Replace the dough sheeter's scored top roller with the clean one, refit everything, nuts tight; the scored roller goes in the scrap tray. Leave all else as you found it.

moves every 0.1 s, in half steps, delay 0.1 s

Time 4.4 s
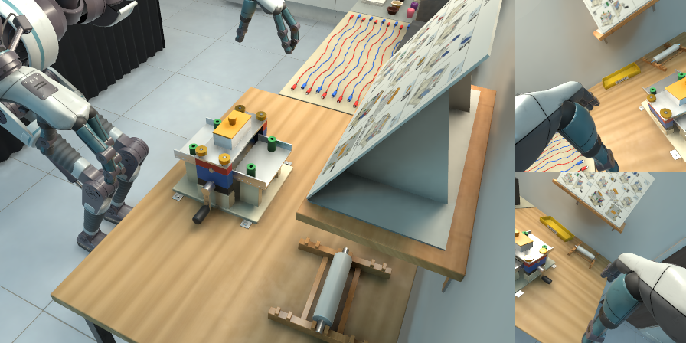C543 R428622384499600500592501461119t521486652i530630654m506630655e297608400 L509630515501600499408501539119t522514652i530370654m506370654e493614635

hold
B501498499
B503493498
B506486495
B509478493
B512472491
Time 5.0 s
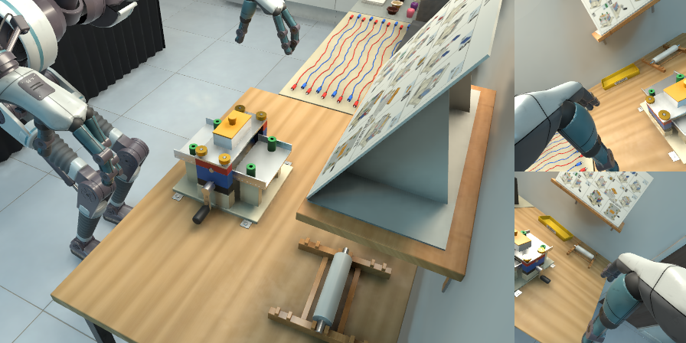C543 R427622383499600500592501461119t521486652i530630654m506630655e296608398 L508630513501600499408501539119t522514652i530370654m506370654e493614631

B514467490
B515465489
B515464488
B515464488
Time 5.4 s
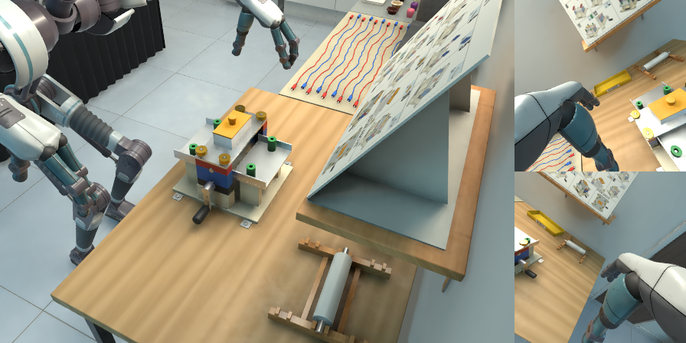C543 R422622367499600500591501459119t521486652i530630654m506630655e291608385 L507630495501600499409501541119t522514652i530370654m506370654e495614613

B514466489
B513471491
B510477493
B507483494
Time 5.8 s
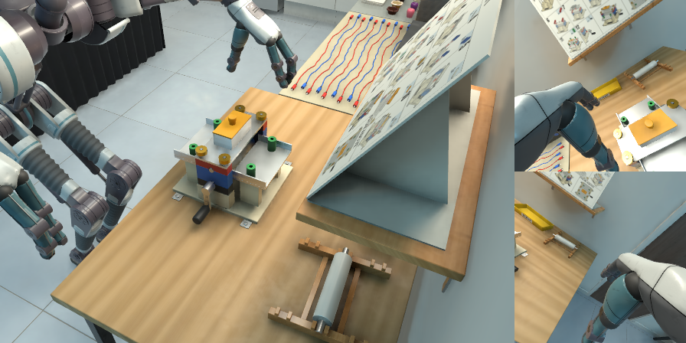C543 R415623346500600501590501456119t521486652i530630654m506630655e285608372 L504631472501600500410501544119t522514652i530370654m506370654e496614593

B504490497
hold
hold
hold
